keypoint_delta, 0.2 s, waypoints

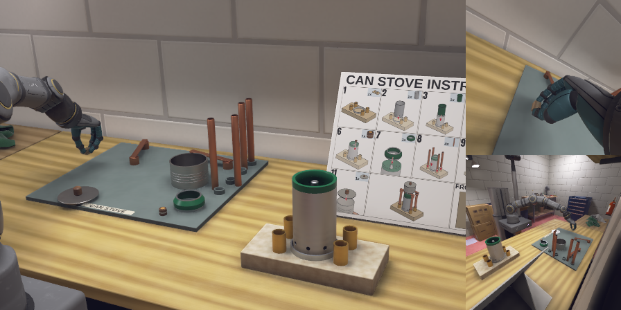R -386 503 1394, -14 97 22, 72 -6 70, 8, tips 12 27 104, 18 51 105, 3 43 104. Base. Camera 573, -2 36 93, 100 5 0

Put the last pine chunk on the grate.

R503498496507499506496500495t501507498i500493498m500499500
